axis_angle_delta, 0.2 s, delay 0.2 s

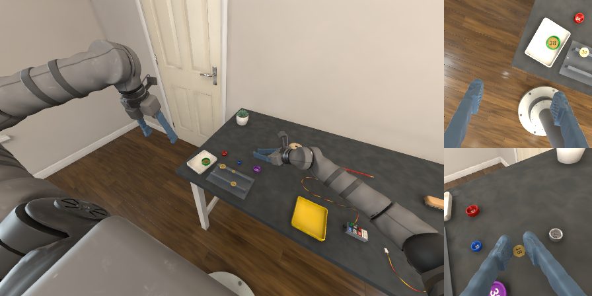R 651 111 58, 36 75 -56, 90 -43 0, 17. L 376 431 256, 20 3 -98, 12 -99 0, 98. Camera 94 37 592, 65 33 -68, 45 -89 0

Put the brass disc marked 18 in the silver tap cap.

right position: 5.4 -3.5 -0.2; rotation: -0.09 -0.03 -1.00 4.2; gripper: 1.5
left position: 0.0 0.0 0.0
